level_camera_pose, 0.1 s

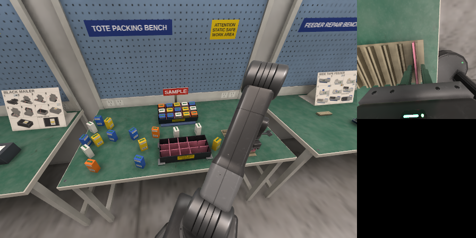R 420 688 531, 0 100 0, 14 0 -99, 22. Base. Camera 727, 0 63 77, 100 0 0
R605672383500600500514500401022 B500500500

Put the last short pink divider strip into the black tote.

R605672383500600500513500401000
